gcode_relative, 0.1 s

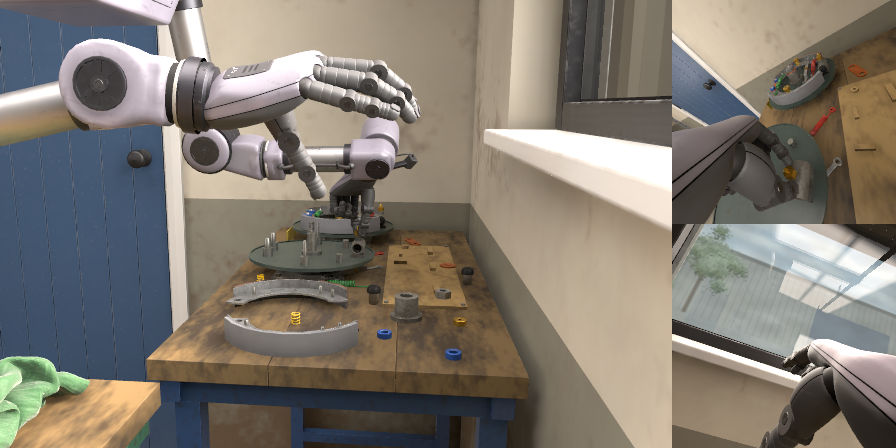R 381 -256 310, 70 26 -67, 71 -17 68, 96, tips 15 -12 123, 26 105 124, 5 106 125, -16 106 122, -40 102 103. L 327 447 91, 0 0 -100, 57 -82 0, 8, tips 15 -30 125, 22 -63 126, 5 -43 74, -11 -40 66, -27 -37 60. Base. Camera 423 -826 346, -11 98 -19, 99 11 0

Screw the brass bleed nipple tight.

T2 G91 G1 X0.0 Y0.0 Z0.0 A0.0 B0.0 C-2.0 S0.7
T2 M100 (thumb) -0.4 -3.2 -0.2
T2 M100 (index) -0.2 2.0 0.0
